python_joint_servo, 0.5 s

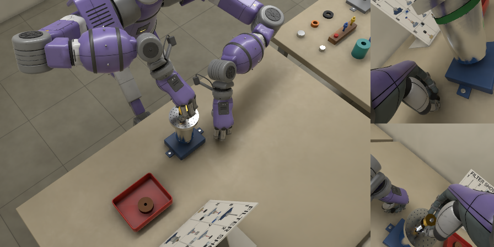R joints -13 131 65 124 84 -64 65, 492 -120 204, 0 0 -100, 98 21 0, 24, tips 14 27 124, 21 67 125, 4 65 125, -12 61 122. L joints 105 31 -79 110 47 -71 50, 531 -10 18, 0 0 -100, -87 50 0, 15, tips 16 -32 124, 24 -61 125, 6 -62 125, -10 -40 66. Torso joints 314. Base. Camera 1044 -469 1142, -45 29 -84, 57 82 -2
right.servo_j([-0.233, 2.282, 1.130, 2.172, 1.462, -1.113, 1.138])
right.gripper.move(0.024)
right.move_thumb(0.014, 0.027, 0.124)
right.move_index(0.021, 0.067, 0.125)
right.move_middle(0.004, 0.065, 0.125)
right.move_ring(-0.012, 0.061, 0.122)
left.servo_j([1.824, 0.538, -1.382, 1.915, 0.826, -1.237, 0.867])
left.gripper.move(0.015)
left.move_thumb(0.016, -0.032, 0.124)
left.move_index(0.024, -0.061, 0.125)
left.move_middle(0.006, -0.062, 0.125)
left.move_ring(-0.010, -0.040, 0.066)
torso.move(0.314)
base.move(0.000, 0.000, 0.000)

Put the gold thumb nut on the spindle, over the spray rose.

right.servo_j([-0.238, 2.282, 1.124, 2.177, 1.450, -1.107, 1.145])
right.gripper.move(0.009)
right.move_thumb(0.015, 0.032, 0.123)
right.move_index(0.021, 0.064, 0.124)
right.move_middle(0.004, 0.063, 0.124)
right.move_ring(-0.012, 0.061, 0.121)
left.gripper.move(0.000)
left.move_thumb(0.016, -0.039, 0.123)
left.move_index(0.024, -0.058, 0.125)
left.move_middle(0.006, -0.057, 0.125)
left.move_ring(-0.010, -0.040, 0.063)
